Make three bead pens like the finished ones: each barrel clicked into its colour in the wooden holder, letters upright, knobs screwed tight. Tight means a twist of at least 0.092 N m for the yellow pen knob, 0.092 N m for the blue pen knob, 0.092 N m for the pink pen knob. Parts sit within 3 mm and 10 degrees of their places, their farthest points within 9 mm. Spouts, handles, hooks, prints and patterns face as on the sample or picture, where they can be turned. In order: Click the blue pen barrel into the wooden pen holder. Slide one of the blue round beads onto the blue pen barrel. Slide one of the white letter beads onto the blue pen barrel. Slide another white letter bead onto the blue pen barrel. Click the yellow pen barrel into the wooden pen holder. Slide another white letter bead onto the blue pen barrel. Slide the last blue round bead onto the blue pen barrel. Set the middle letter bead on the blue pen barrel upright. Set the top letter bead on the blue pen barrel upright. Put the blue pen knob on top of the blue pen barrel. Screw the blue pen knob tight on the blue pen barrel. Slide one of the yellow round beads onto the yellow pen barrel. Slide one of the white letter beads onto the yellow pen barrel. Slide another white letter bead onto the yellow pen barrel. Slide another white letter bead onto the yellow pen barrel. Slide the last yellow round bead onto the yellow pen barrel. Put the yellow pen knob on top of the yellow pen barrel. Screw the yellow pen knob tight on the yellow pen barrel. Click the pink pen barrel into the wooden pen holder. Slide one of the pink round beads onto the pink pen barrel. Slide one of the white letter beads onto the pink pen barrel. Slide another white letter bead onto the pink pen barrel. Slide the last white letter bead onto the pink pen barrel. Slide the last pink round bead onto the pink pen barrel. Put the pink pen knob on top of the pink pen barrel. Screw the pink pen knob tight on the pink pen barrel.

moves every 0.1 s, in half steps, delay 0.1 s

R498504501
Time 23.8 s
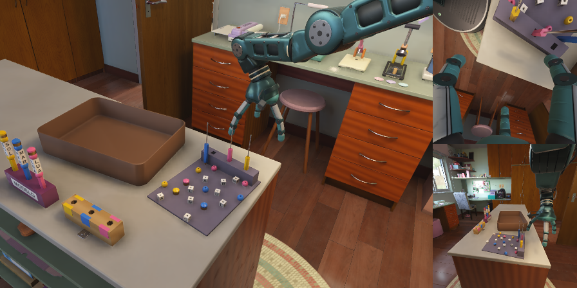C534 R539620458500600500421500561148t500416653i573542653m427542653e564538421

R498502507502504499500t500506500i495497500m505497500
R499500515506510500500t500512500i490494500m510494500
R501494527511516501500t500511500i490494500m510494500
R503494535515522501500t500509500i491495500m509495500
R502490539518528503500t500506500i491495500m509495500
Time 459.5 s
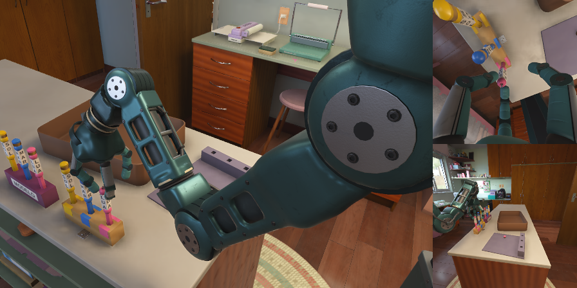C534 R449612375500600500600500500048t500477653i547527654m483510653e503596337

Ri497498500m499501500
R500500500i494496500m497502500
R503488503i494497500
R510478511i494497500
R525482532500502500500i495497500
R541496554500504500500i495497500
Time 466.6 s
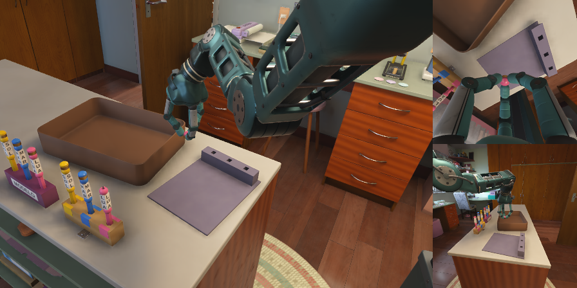C534 R488605422500600500599500487013t500485652i513507652m487508652e522551356

R479494475500484500500
R468494460500476500500
R460496450500468500500
R454498444500464500500
R452498442500464500500
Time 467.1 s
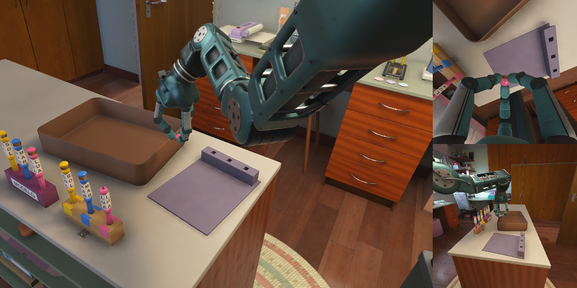C534 R481604413500600501600500507013t500485652i513507652m487508652e519554351

R454498444498464501500
R454498444498464501500
R454498444500464500500
R454500444499464498500
R454500444499464498500
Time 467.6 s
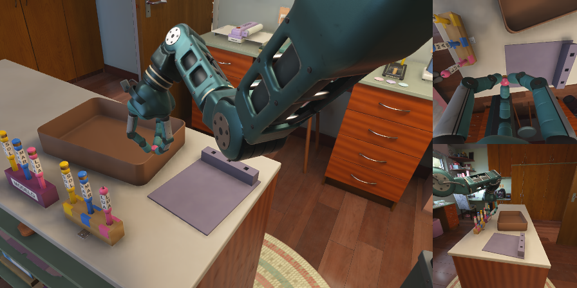C534 R468603398500600501592500539013t500485652i513507652m487508652e513556346

R454500444498464501500
R454500444498464501500
R455500445498464501500
R455500445500464500500
R455500445500466500500
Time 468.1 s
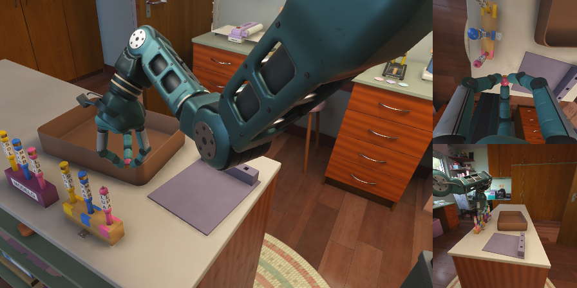C534 R457602385500600500577500564013t500485652i513507652m487508652e508556343

R462500454500470500500
R472500465498478501500
R483500480498486501500
R492502490
R497502497500498500500m509494495
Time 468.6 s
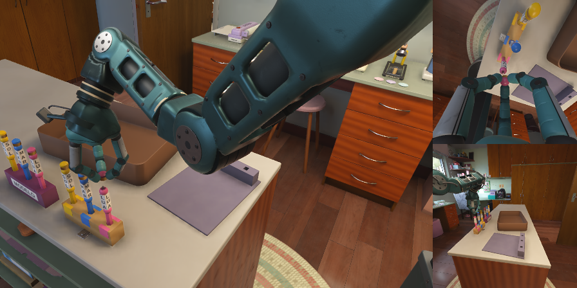C534 R448602374500600500559500581013t500485652i513507652m487508652e503555340

Ri491494496m509494495
R500502500
hold
Ri491493495m509494495
hold
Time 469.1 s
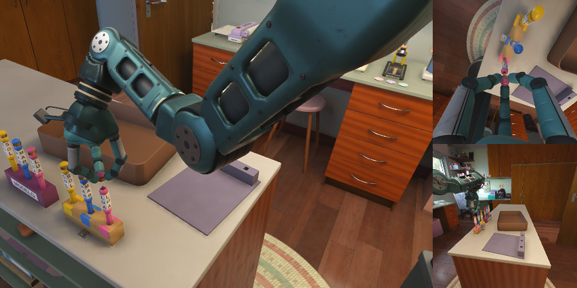C534 R448602374500600500559500581013t500485652i513507652m487508652e502555340

hold
R500514500
R500526500
R499526498
R498520501
R500516500i491493495m509494495
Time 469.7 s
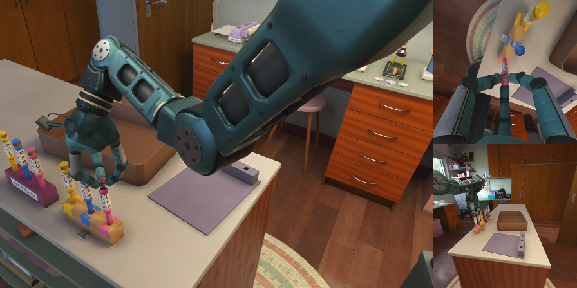C534 R448606374500600500559500581013t500485652i513507652m487508652e503555339

R500514500t500508497i491493495m509494495
Ri491493495m509494495
Ri491493495m509494495
R500504500i491493494m509494495
Ri491493494m509494495
R500504500500502500500i491493495m509494495
R500504500500514500500i491493495m509494495
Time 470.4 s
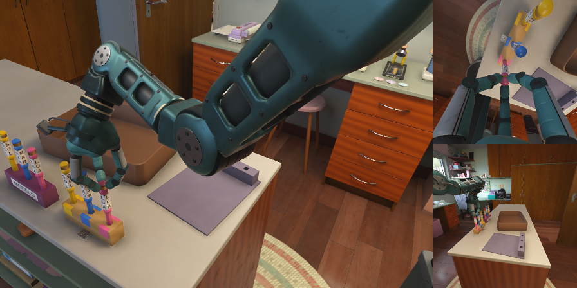C534 R448608374500600500559500581013t500485652i513507652m487508652e503555339

R500504500500528500500
R498504501500536500500i491493495m509494495
R500504500500538500500t500508496i491493495m509494495
R501504502500538500500i491493495m509494495
R501504502500536500500i491493495m509494495
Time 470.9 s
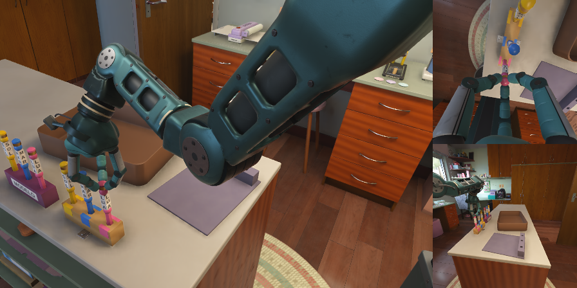C534 R448608374500600500578500563013t500486652i513507652m487508652e506558336

R498504501500536500500i491493495m509494495
R498504501501538502500i491493495m509494495
R500504500501538502500i491493495m509494495
R500504500500536500500i491493495m509494495
R500504500500536500500i491493495m509494495
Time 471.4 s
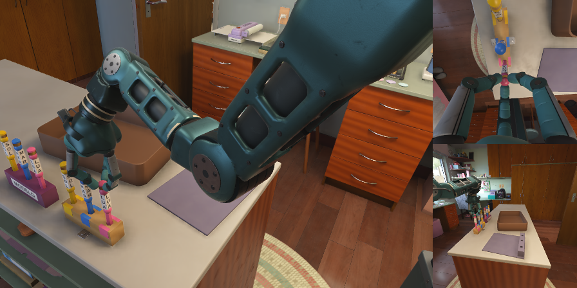C534 R448608374500600500594500534013t500486652i513507652m487508652e510561332

R498504501500536500500i491493495m509494495
R500504500500536500500i491493495m509494495
R500504500500536500500i491493495m509494495
R500504500502536499500i491493495m509494495
R500504500502536499500i491493495m509494495
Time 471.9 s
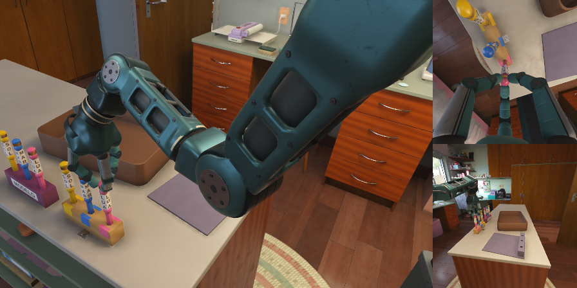C534 R448608374500600500600500505013t500486652i513507652m487508652e511563329

R500502500500536500500i491493495m509494495
R498502501500536500500i491493495m509494495
R499504503500536500500i491493495m509494495
R500504500500536500500i491493495m509494495
R500502500500538500500i491493495m509494495
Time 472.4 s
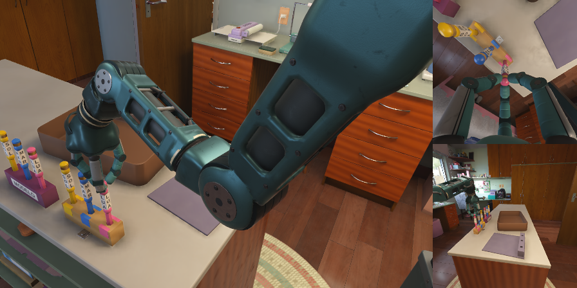C534 R448608374500600500595500469013t500486652i513507652m487508652e513564325

R500502500500534500500i491493495m509494495
R500504500500522500500i491493495m509494495
Ri491493495m509494495
Ri491493495m509494495
Ri491493495m509494495
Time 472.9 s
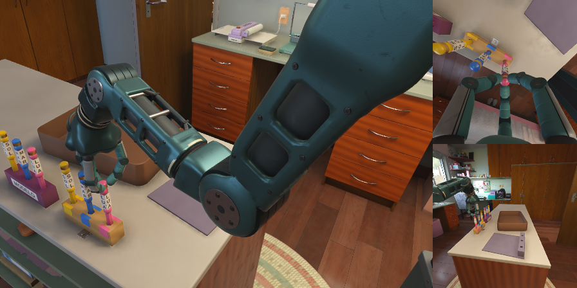C534 R448608374500600500587500450013t500486652i513507652m487508652e513564323

Ri491493495m509494495
Ri491493495m509494495
R500504500t500504499i495496498m505497498
R499508498t500501500i499500500m501500500
R499510498500496500500t500499500i501500500m499500500
R499510498500488500500t500498500i501501500m499501500
R502510499499460498500t500498500i502501500m498501500
R500506500499422498500t500497500i502501500m497502500
R499502503500396500500m498501500
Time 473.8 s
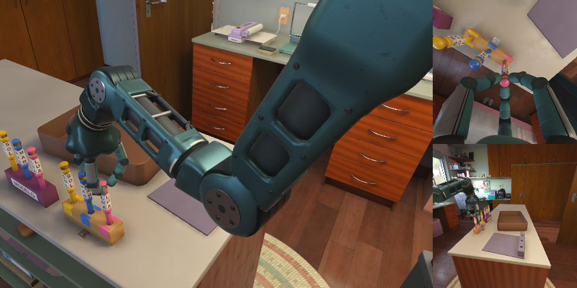C534 R448609374501600500592499462018t500483653i515508652m485508652e513564324

R499500503501386502500
R501500502501384502500t500499500i501501500
R499502503500386500500t500499500m499500500
R498502501498410501500i501501500
R498500501498454501500
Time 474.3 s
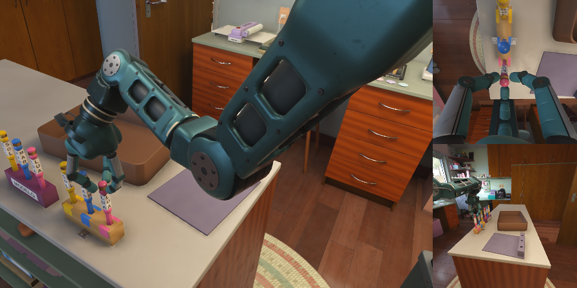C534 R448609374500600501577500564023t500480653i517510652m483510652e505557337

hold
hold
hold
R500504500502466499500t500505500i496498500m503498500
R498504501502436499500
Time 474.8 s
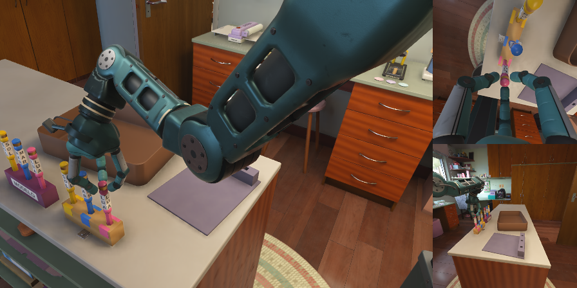C534 R448609374500600500569500572023t500480653i517510652m483510652e505557338

R498504501500442500500t500505500i496498500m503498500
R498506501497468499500t500503500i496497500m504498500
R500504500499494498500t500500499i498499500
R502504499500518500500t500503498i497498498m503499498
R502504499500556500500t500507497i493496496m507496496
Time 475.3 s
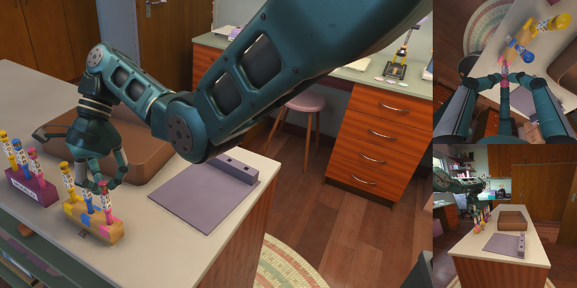C534 R448609374500600500541500591015t500484653i513508653m486508653e501553341

R500504500500592500500t500511496i488493493m510494494
R500502500500610500500t500511495m511494494
R500502500501612502500
R499502498501612502500
R499502498500612500500
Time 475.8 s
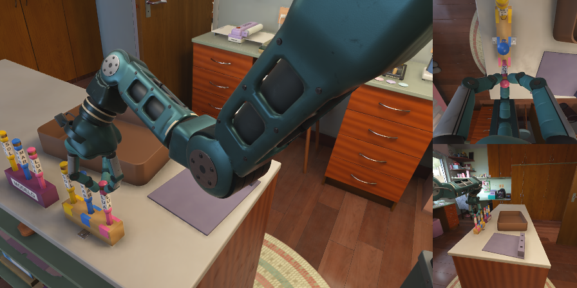C534 R448609374501600500592500538012t500486652i512507652m487508652e509560333

R499502498500612500500
R497502499501606502500
R498502501503568501500
hold
R500502500500504500500
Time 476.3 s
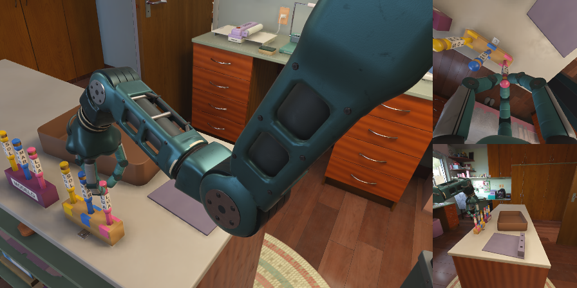C534 R448609374500600500587500451012t500486652i512507652m487508651e513565323

hold
hold
R500500500t500507497i492495496m508495496
R500498500500498500500t500502499i497498499m503498499
R500498500500492500500t500499500i501500500m499500500
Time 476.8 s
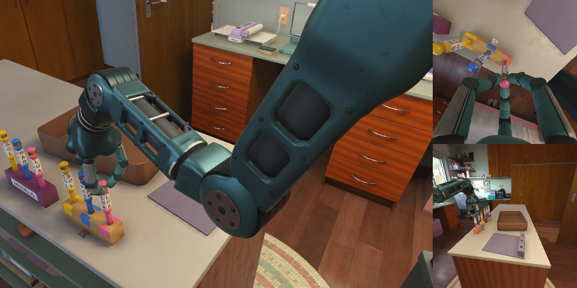C534 R448609374500600500587500450013t500486652i512507652m487508652e513565323

R500500500500478500500i501501500m499501500
R502502499500442500500t500499499i501501499m498501499
R502502499499408498500t500498499i502501499m498501499
R500502500500390500500t500497500i503501500m497502500
R499502503500384500500t500497500m498501500
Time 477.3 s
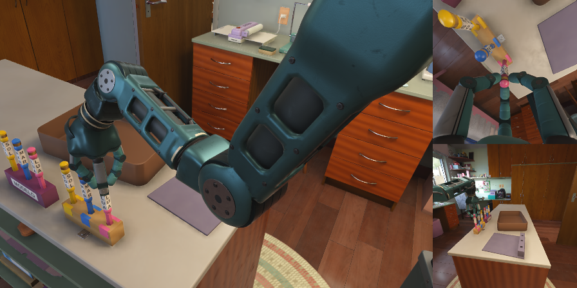C534 R448609374501600500600499497019t500483652i515509652m484509651e512564326

R499502503500384500500
R499500503500392500500i501501500m500500501
R498502501498430501500t500499500
Ri501501500m500500501
R502502499
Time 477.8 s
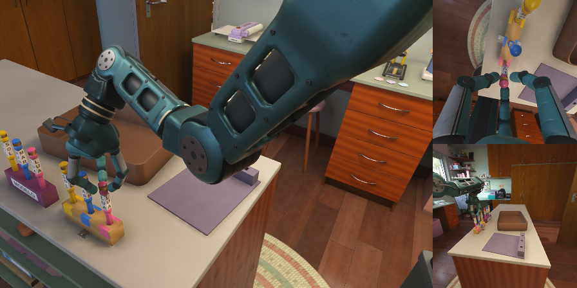C534 R448609374500600500569500572023t500480652i517510652m483510652e505557337

hold
R500502500500494500500t500502500i498499500m503499500
R500504500500466500500t500504500i496498500m505497500
R498504501500440500500t500504500
R498504501500444500500t500504500i496498500m505497500
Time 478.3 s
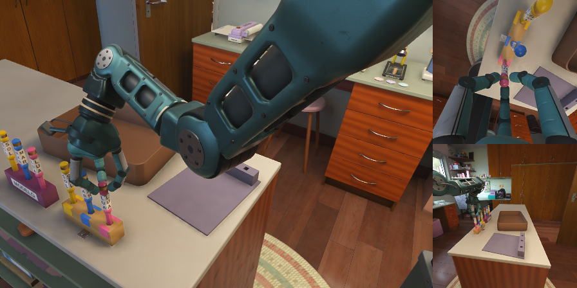C534 R448609374500600500551500586017t500483652i515509652m486508653e502554340

R498504501500468500500t500504500i496498500m501500500
R500504500500494500500t500499500i496498500
R502504499500518500500t500503499i496498498m506497497
R502504499500556500500t500506497i492496495m511494494
R500504500500592500500t500508496i492495495m511493494
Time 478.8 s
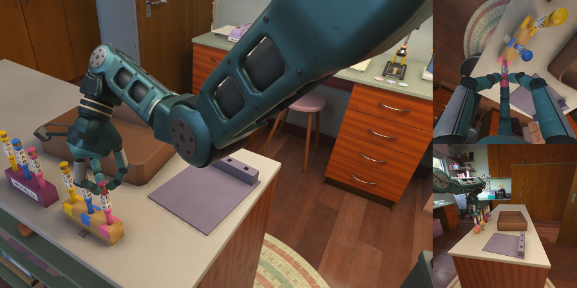C534 R448609374500600500555500584013t500484652i512507652m488507653e503555340

R500504500500610500500m510494495
R500502500500612500500t500508496i491495495m511494494
R499502498500612500500t500509496i490494494m512493493
R499502498501612502500
R499502498501612502500
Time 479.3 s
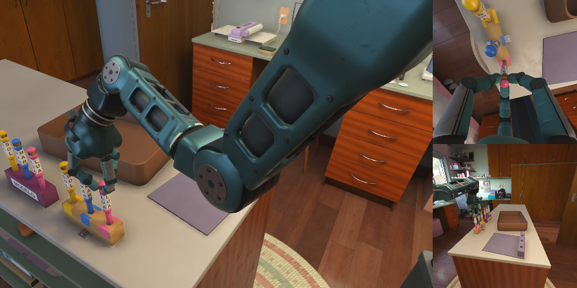C534 R448609374501600500600499499012t500485652i512507652m488507652e512563328

R497502499501606502500
R497500499501568502500
hold
R500502500502504499500t500508497i492495496m510493495
Rt500507497i494496497m508494496
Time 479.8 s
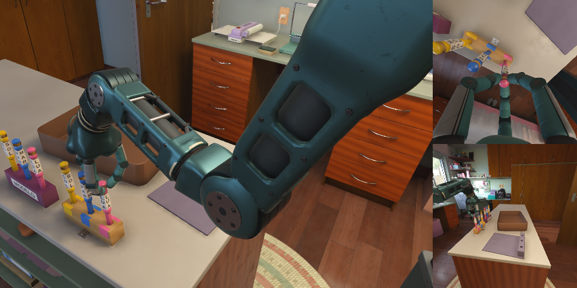C534 R448609374500600500587500450012t500484652i512507652m488507652e513565323

R500500500500500500500m508494496
Rt500505498i495497497m506496497
Rt500502499i498499499m502498499
R500498500500498500500t500499500i500500499m499500500
R500498500500492500500t500499500i501500500
R500500500500478500500t500498500i501501500m499501500
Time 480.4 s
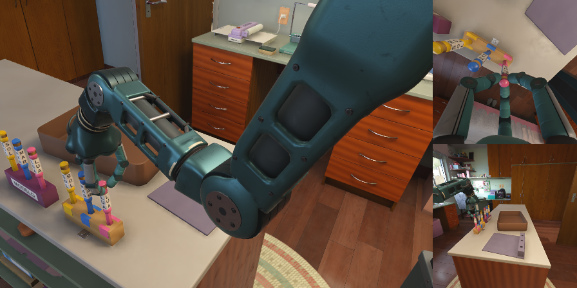C534 R448609374500600500587500451015t500483653i513508652m487508653e513565323

R502502499499442498500t500498500i502501500m498501500
R502502499499408498500t500497499i503502499m497502499
R501502502500390500500i502501500
R499502503500384500500t500499500
R499502503500384500500i501501500m498501500
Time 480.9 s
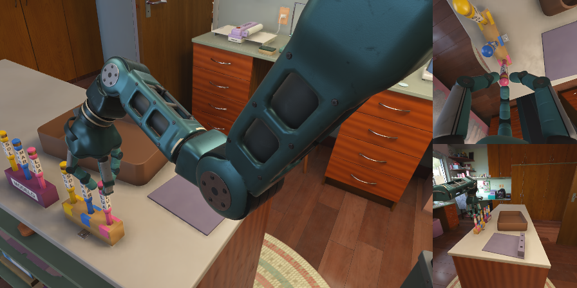C534 R448609374500600501598499518022t500480652i516509652m484509652e511563328

R499502503498392501500i501501500
R498502501498432501500
R500502500500474500500
R502502499500496500500
hold
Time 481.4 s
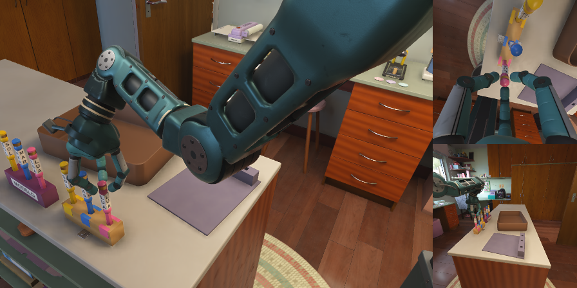C534 R448609374500600500569500573024t500479652i517510652m482510652e505557338

R500502500500496500500t500503500i499499500m502499500
R498504501500466500500t500505500i497498500m504498500
R498504501499438498500t500505500
R498504501499444498500t500505500i497498500m504498500
R500504500500468500500t500501500i496498500m504498500
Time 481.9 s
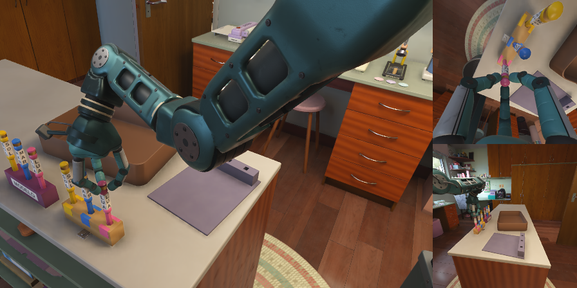C534 R448609374500600500546500589017t500484653i515509652m485508652e502554340

R502504499500494500500i501500500m504498500
R502504499500518500500t500503499i498499499m503498499
R500504500500558500500t500508497i493496496m506496496
R500504500500592500500t500510495i489493494m509495494
R500504500500608500500t500508496i491494495m508495495
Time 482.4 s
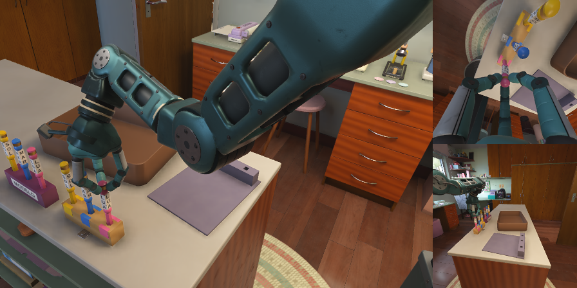C534 R448609374500600500562500578013t500486653i514508652m488507652e502555340

R500502500500612500500t500508496i491494495m509495495
R499502498501612502500t500509496i490494495m510494495
R499502498501612502500t500510495i489493494m510494494
R499502498501612502500
R500502500500606500500
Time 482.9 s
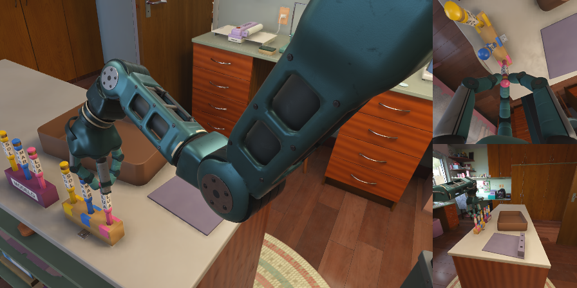C534 R448609374500600500598500479012t500486652i513508652m488507652e513564325

R498502501501568502500
R498500501503526501500
hold
hold
hold
hold
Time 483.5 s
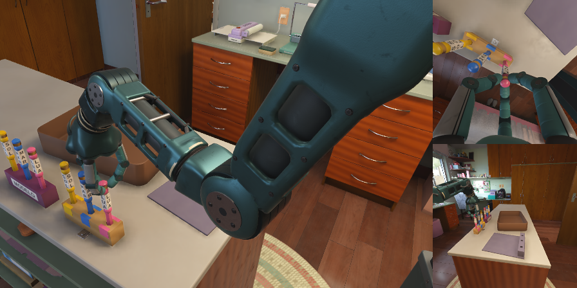C534 R448609374500600501587500450012t500486652i513508652m488507651e513565323

hold
R502500499
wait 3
R500498500t500505498i495496497m505497497
Rt500501500i499500500m501500500
R500496500500492500500t500499500i501500500m499500500
R500498500500478500500t500498500i501501500m499501500
R500500500499442498500t500498499i501501499m498501499
R502502499499408498500t500498499i502501499m498501499
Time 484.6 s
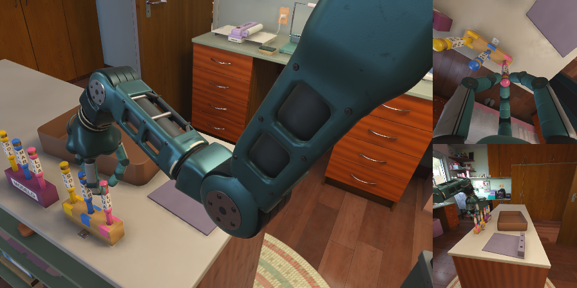C534 R448609374500600501590500457017t500484653i515509652m486508652e513565323

R500502500498390501500t500498500m498501500
R500504500498386501500t500499500
R499502503500384500500t500498500i500500501m498501501
R499502503500392500500i500500501
R498502501500432500500i501500501
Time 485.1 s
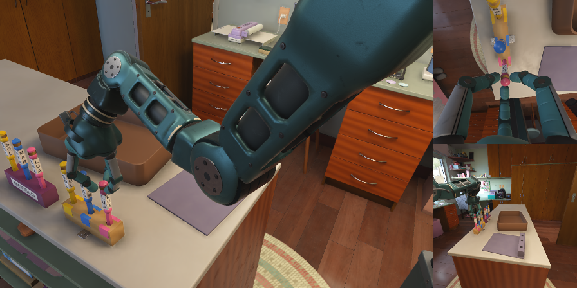C534 R449609374500600500588499548021t500481652i517510652m484509652e508560334

R499502498498474501500
Rm499501500
R501500502500500500500
R501502502
hold
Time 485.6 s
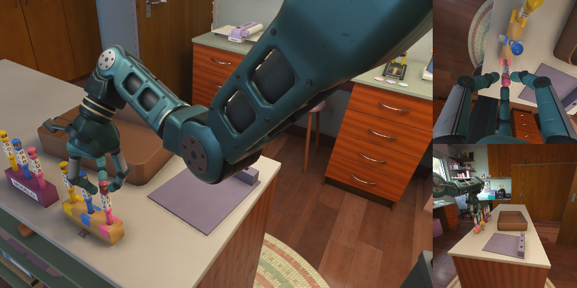C534 R448609374500600500569500572024t500480652i517510652m483510652e505557338

hold
hold
hold
R500504500
hold
hold
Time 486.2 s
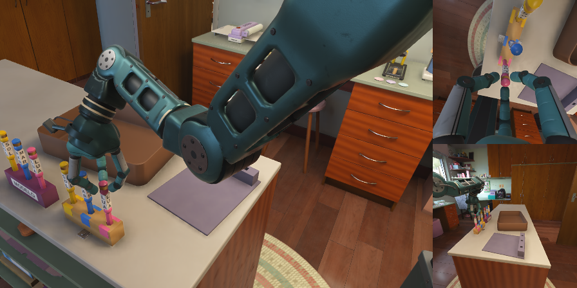C534 R448609374500600500569500572024t500480652i517510652m482510652e505557338

hold
R498502501500466500500t500504500i496498500m504498500
R498502501500436500500
R498504501500442500500t500504500i496497500m504498500
R500506500500468500500t500504500i495497500m504498500
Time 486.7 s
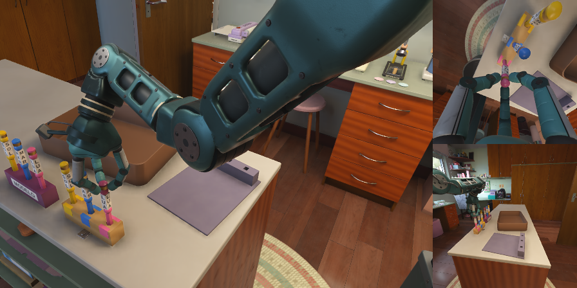C534 R448609374500600500543500590017t500484652i514508653m485508652e501553341

R500504500500494500500t500504500m502499500
R502504499499516498500t500501500i498499499m502499499
R502504499499556498500t500504497i493496495m507496496
R500504500500592500500t500507496i489494493m511494494
R500504500501610502500t500509495i488493493m512493493
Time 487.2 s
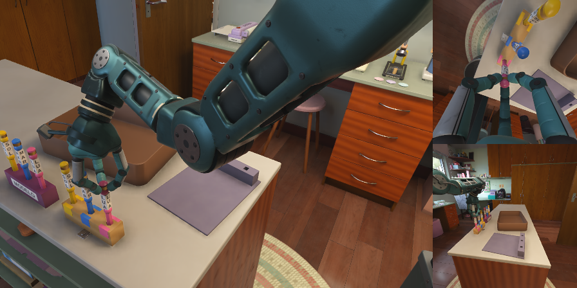C534 R448609374501600500569500572013t500485652i512507652m487508652e505557338

R500502500501612502500
R499502498500612500500
R499502498500614500500
R499502498501614502500
R499502498503604501500
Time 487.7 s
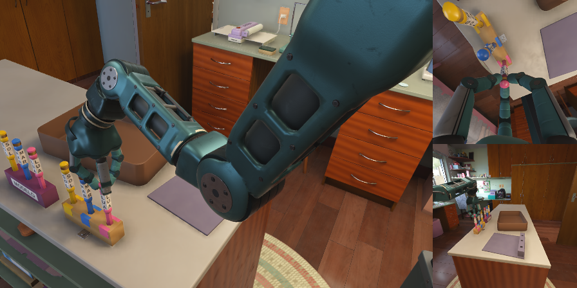C534 R449610374501600500599499488012t500485652i512507652m487507652e512563328

R497500499501566502500
R497500499501526502500
hold
hold
hold
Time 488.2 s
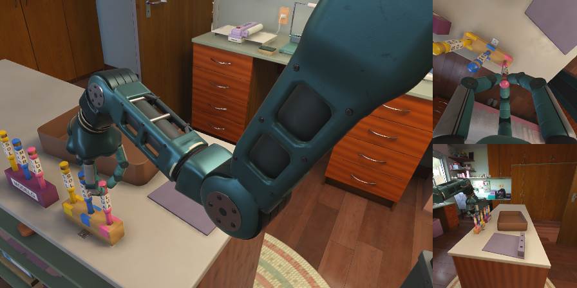C534 R448610374500600500587500450012t500485652i512507652m487507652e513565323

hold
hold
R502498499
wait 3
Rt500504498i495497497m505496497
R500496500t500501500i499500500m501500500
R500496500500492500500t500499500i501500500m499500500
R500498500500478500500t500499500i501501500m499501500
R500500500499442498500t500498499i501501499m499501499
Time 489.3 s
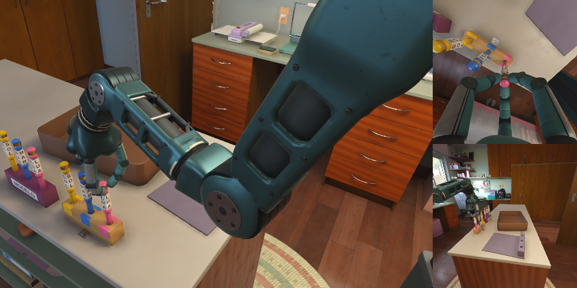C534 R448609374500600500590500457017t500483652i514508653m485509652e513565323

R502502499499408498500t500497499i502501499m498501499
R500502500500390500500
R500504500500384500500t500499500
R499504503500384500500i502501501
R499502503498392501500t500499501m499501501
